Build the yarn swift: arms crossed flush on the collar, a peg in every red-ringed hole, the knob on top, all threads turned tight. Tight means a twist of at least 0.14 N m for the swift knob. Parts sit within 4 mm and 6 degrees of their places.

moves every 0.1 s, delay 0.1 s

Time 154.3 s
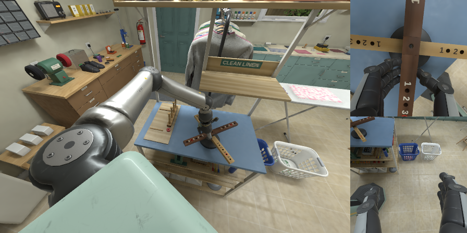C546 R651610186522573564597489479126t500425645i523574647m500574647r477574647e563537114 L556669371521597512540502408028t500523644i523478646m500478646r477478647e476561362 E542546

hold
L498501500
L498502500
hold
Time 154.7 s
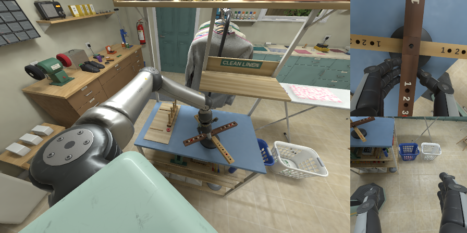C546 R651610186522573564597489479126t500425645i523574647m500574647r477574647e563537114 L556670372521597512540502408028t500524645i523478646m500478646r477478647e476561362 E542546

L499500499
hold
L499500499
L500499500
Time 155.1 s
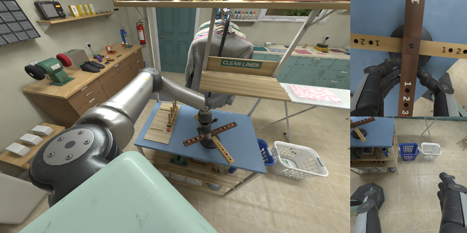C546 R651610186522573564597489479126t500425645i523574647m500574647r477574647e563537114 L556671371521597512540502408028t500524645i523478646m500478646r477478647e476561362 E542546

L499499501
hold
L498500500
L498500499
